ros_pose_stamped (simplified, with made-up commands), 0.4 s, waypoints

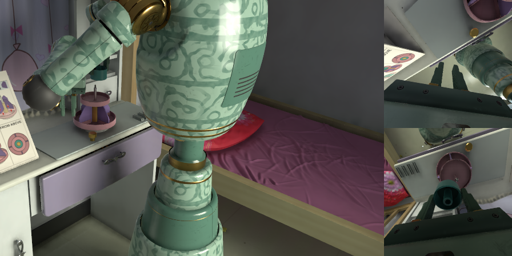R 462 -44 228, 0 -1 -100, 6 100 -1, 61. L 361 187 158, -1 0 -100, -72 -69 1, 22. Base. Camera -647 1036 752, 48 -77 -43, -82 -57 11
right_pose: {position: {x: 0.4623, y: -0.0439, z: 0.2277}, orientation: {x: 0.031, y: 1.000, z: -0.004, w: 0.001}}
right_gripper: {position: 0.0611}
left_pose: {position: {x: 0.3611, y: 0.1873, z: 0.1577}, orientation: {x: 0.920, y: -0.393, z: -0.001, w: 0.003}}
left_gripper: {position: 0.0220}
base: {forward: 0.0000, left: 0.0000, turn_left: 0.000}

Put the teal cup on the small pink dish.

right_pose: {position: {x: 0.4541, y: -0.0250, z: 0.2274}, orientation: {x: 0.030, y: 1.000, z: -0.003, w: 0.000}}
right_gripper: {position: 0.0562}
left_pose: {position: {x: 0.3610, y: 0.1872, z: 0.1577}, orientation: {x: 0.920, y: -0.393, z: -0.001, w: 0.003}}
base: {forward: 0.0000, left: 0.0001, turn_left: 0.000}
